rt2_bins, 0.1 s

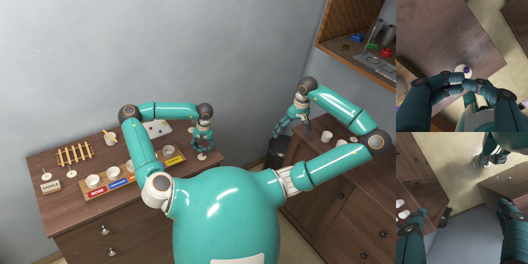R 283 -336 210, 0 0 -100, 0 100 0, 126, tips 0 -75 146, 12 74 147, -12 74 147. L 373 24 46, 0 0 -100, -37 -93 0, 0, tips 0 8 129, 12 -4 130, -12 -4 130. Base. Camera -595 227 1099, 71 -13 -69, -15 -99 4

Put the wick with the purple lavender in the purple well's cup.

0 128 128 128 128 128 128 0 128 128 128 128 128 128 128 128 128 128 128 129 128 128 128 254 128 128 128 128 128 128 128 128 128 128 128 128
